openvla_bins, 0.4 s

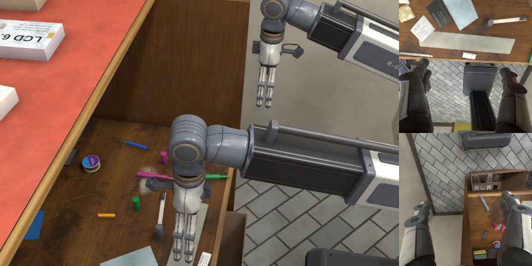R 182 -131 1228, 1 73 69, -19 68 -71, 126, tips 0 -75 146, 12 74 147, -12 74 147. L -18 188 927, 1 73 69, 19 -68 71, 126, tips 0 75 145, 12 -74 147, -12 -74 147. Camera 949, 0 -73 -69

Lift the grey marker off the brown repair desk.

115 169 129 128 111 112 209 128 139 128 128 116 128 128 116 128 117 142 155 128 157 156 209 128 116 128 128 141 128 128 141 128
